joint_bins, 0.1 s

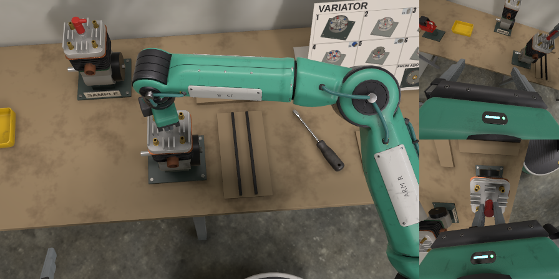R joints 118 11 -114 68 -58 85 157, 676 -34 276, -1 0 -100, -96 28 1, 20. L joints 51 58 -6 124 -105 95 20, 546 352 363, 72 -29 -64, -38 -93 -1, 110. Torso joints 554. Base. Camera 305 87 1113, 31 -20 -93, -55 -83 -1

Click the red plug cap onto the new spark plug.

128 128 128 128 128 128 128 83 128 128 128 128 128 128 128 255 128 128 128 128
